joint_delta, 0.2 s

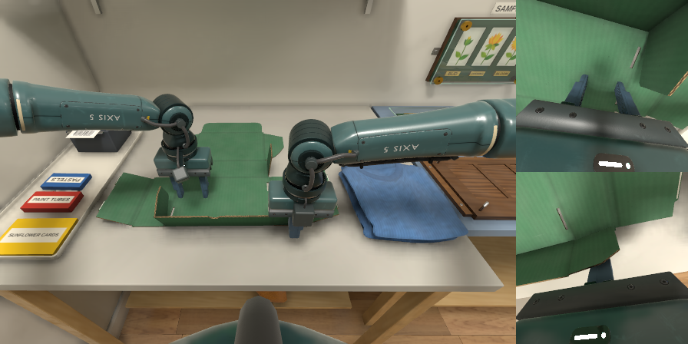R joints 97 29 -105 112 -89 77 83, 385 -73 29, 0 1 -100, -1 -100 -1, 0. L joints 102 31 -118 88 -78 69 -127, 505 159 15, 0 0 -100, 0 100 0, 50. Torso joints 280. Base. Head 0 42. Camera 110 0 435, 74 0 -67, 0 -100 0

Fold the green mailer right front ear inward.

R482474513394514495420501 L482495494491495488487500 T499 B500500500
